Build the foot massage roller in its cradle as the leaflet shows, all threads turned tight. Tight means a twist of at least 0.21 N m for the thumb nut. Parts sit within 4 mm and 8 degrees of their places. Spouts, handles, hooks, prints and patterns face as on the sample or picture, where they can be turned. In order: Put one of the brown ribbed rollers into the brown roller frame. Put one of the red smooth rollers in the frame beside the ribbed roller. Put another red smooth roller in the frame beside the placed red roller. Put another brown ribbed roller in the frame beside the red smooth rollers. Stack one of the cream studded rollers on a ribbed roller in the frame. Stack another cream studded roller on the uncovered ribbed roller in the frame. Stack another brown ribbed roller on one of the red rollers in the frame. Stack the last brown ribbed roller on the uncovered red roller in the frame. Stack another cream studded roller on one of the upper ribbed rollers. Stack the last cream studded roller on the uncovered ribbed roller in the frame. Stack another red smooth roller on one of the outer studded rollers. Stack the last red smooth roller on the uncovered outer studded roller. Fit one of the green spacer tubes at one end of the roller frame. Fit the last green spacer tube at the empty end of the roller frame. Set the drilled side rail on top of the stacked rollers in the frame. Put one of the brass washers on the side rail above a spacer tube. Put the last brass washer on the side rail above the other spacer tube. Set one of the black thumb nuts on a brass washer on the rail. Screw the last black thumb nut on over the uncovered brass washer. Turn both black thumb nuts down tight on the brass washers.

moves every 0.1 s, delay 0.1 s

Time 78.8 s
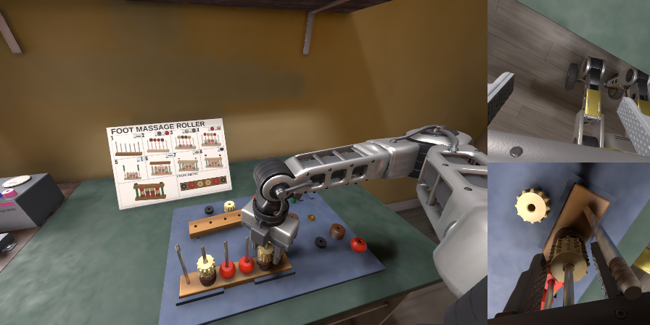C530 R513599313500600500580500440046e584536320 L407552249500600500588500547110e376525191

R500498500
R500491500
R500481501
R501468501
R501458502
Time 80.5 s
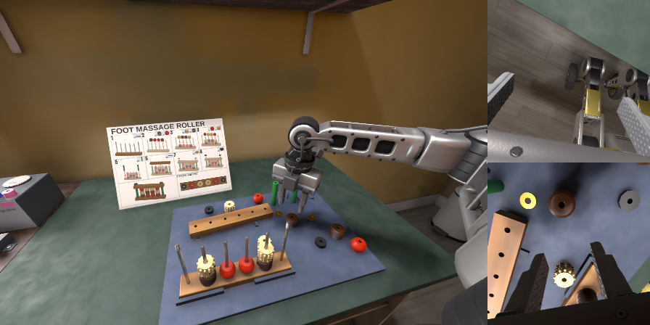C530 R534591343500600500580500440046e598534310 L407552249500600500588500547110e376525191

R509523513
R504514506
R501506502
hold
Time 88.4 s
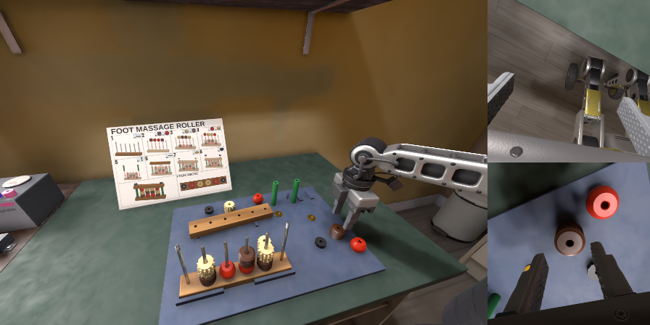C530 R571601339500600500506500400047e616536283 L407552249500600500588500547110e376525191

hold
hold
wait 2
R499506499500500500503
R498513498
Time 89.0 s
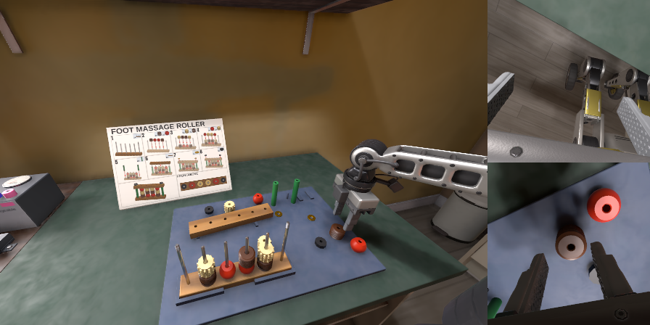C530 R571602339500600500505500400047e616536283 L407552249500600500588500547110e376525191

R498521498
R499526499
R500522499
R500514500
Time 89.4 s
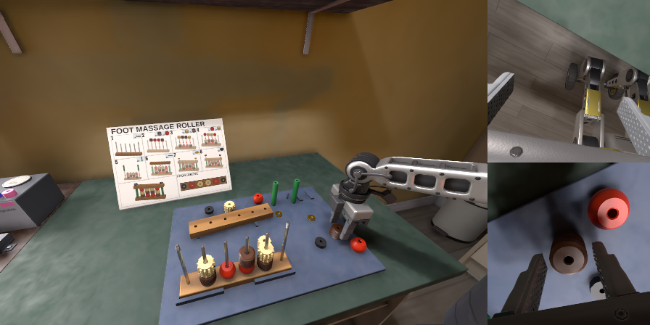C530 R571611338500600500505500400050e615535285 L407552249500600500588500547110e376525191

R500506500
hold
hold
R500500500500500500481
hold
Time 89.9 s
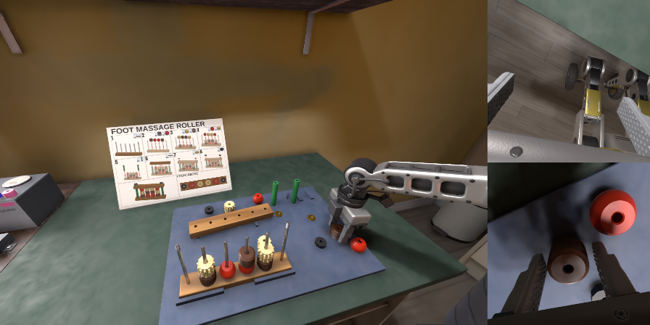C530 R571613338500600500505500400050e615535286 L407552249500600500588500547110e376525191

hold
hold
R500499500
R500494500500500500492
R498486500
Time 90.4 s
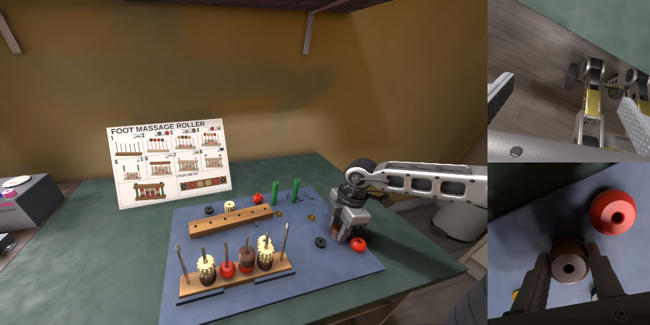C530 R571613338500600500505500400038e615535286 L407552249500600500588500547110e376525191

R493474498
R486465494
R475463490
R466465487
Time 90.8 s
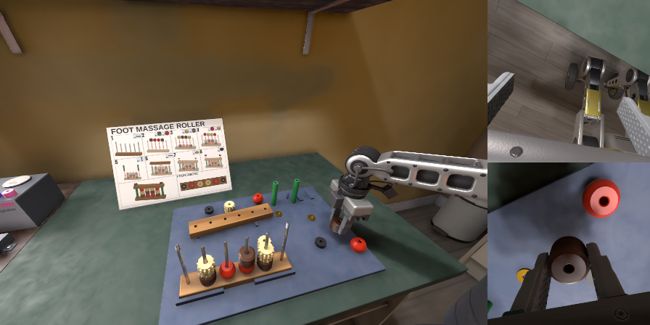C530 R567603337500600500505500400038e615535285 L407552249500600500588500547110e376525191

R461467486
R460469485
R460469485
R460469485
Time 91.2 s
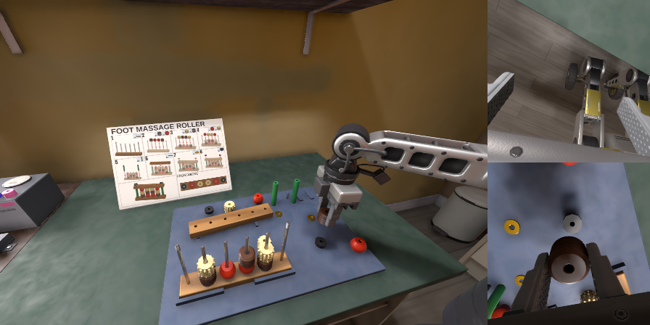C530 R552588331500600500505500400038e612534292 L407552249500600500588500547110e376525191

R460469485
R460470484e474488531
R458474484e469484532
R456479483e464483532
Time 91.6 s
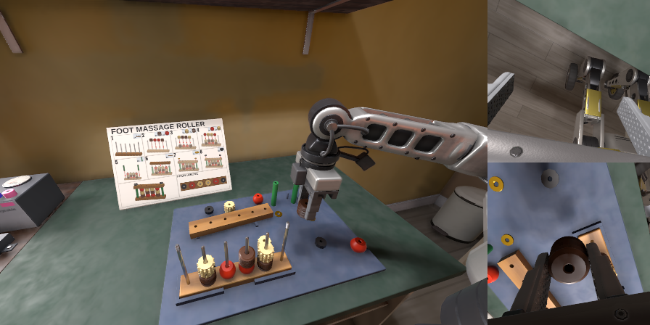C530 R534575325500600500505500400038e602532305 L407552249500600500588500547110e376525191

R453489482e460485531
R451497482
R451502481
R451504481
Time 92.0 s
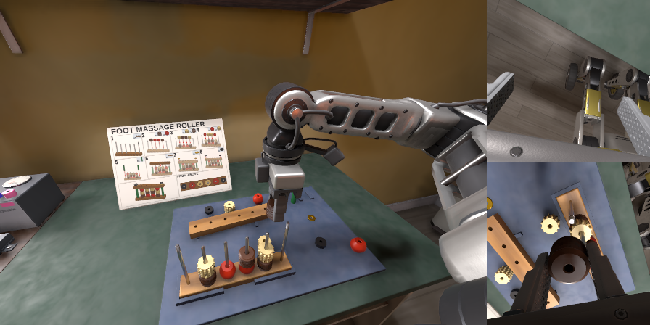C530 R511569316500600500505500400038e579524322 L407552249500600500588500547110e376525191

R453507482
R458509484
R471510489e468498507
R484510494
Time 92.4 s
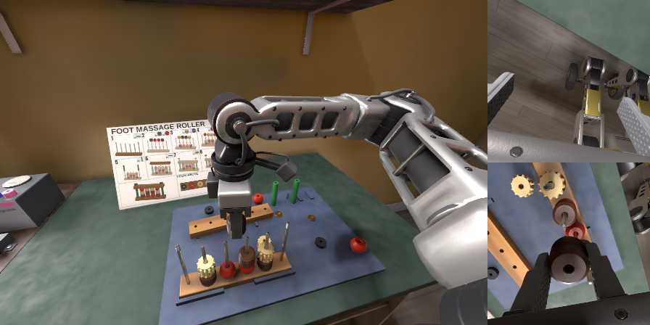C530 R494572310500600500505500400038e563523327 L407552249500600500588500547110e376525191

R493506498
hold
hold
R501500500
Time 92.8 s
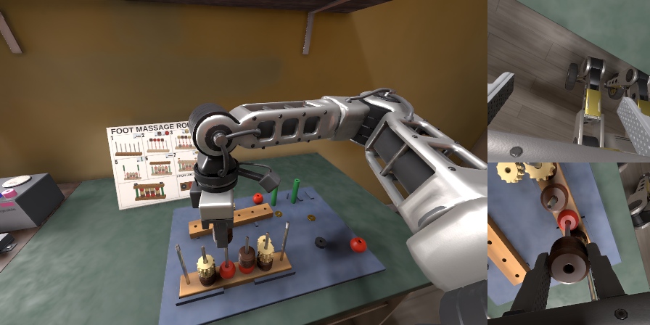C530 R489575308500600500505500400038e558522328 L407552249500600500588500547110e376525191

hold
hold
R502505500
R503510500
R502515500
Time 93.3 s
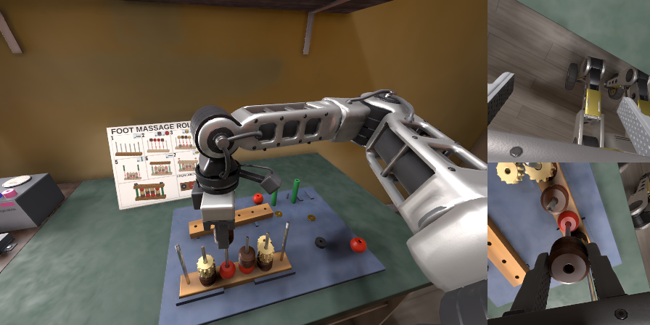C530 R490576308500600500505500400038e559523328 L407552249500600500588500547110e376525191

R500519501
R500528501
R500537500
R500538500
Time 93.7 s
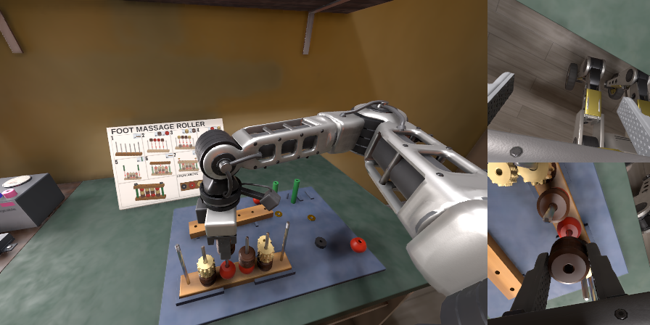C530 R490589308500600500505500400038e559530329 L407552249500600500588500547110e376525191

R500533500
R500523500
R500513500
R500505500
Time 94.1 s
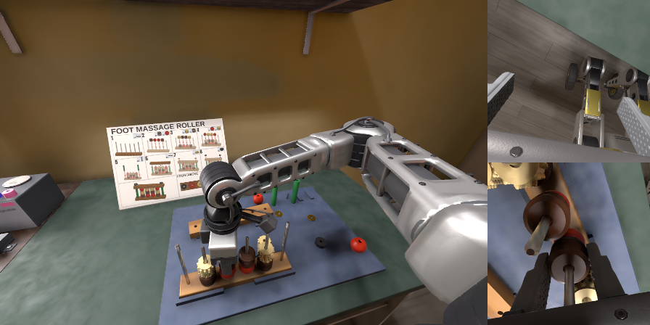C530 R490599308500600500505500400038e559535329 L407552249500600500588500547110e376525191

R500501500
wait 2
R500500500500500500510
R500500500500500500509
hold
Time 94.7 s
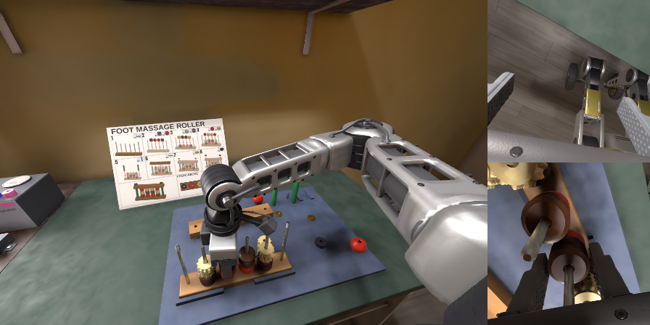C530 R490600308500600500505500400048e559535329 L407552249500600500588500547110e376525191

hold
R500496500e499495501
R500488500e501490500
R500475501
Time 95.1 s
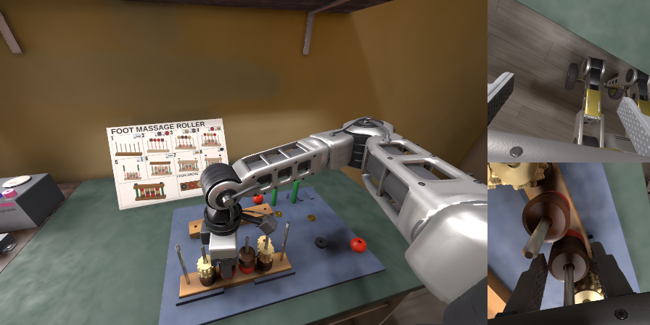C530 R490599308500600500505500400047e558535329 L407552249500600500588500547110e376525191

R500460504500501500500
R500456510500505500500
R499460520500509500500
R498475530500514499500
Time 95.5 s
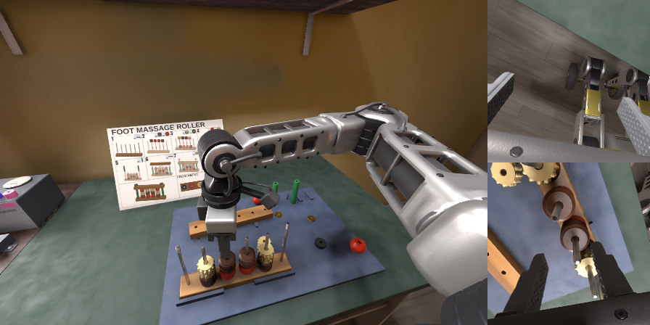C530 R490583311500600500500500400047e560528329 L407552249500600500588500547110e376525191

R498494538500517499500
R498510542500519500500
R498518544500520500500
R497521544500519500500
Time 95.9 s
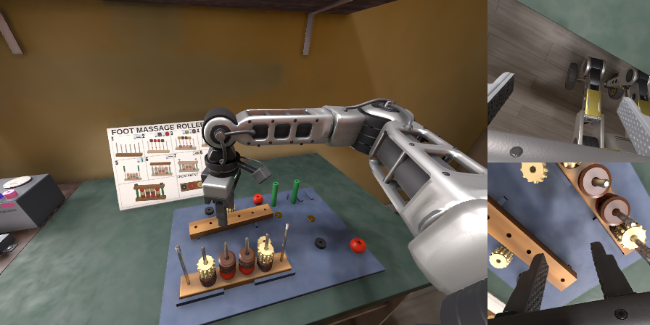C530 R489582330500600499470499404047e561528329 L407552249500600500588500547110e376525190

R497522543501519500500
R498522543501519500500e490508502
R498522543501519500500e488507502
R497523543501519500500e486509502
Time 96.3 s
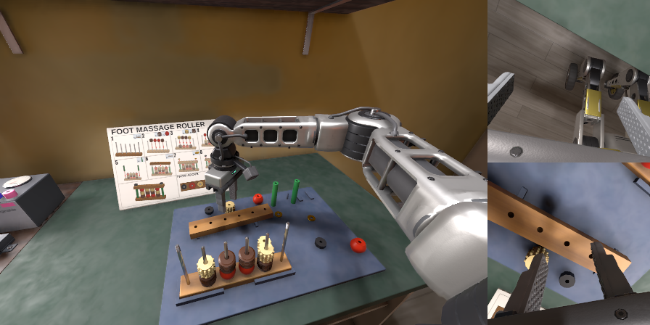C530 R488591349500600499445500417047e557531329 L407551249500600500588500547110e376525191

R497525541501519500500
R498524533501515501500
R499520520501509500500
R499513510501504500500
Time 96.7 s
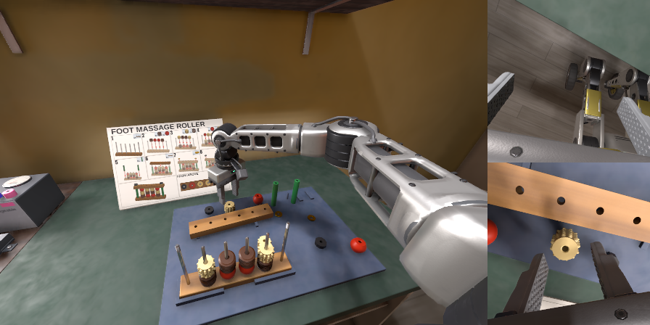C530 R488600363500600500428500430047e552535330 L407552249500600500588500547110e376525191

hold
hold
hold
hold
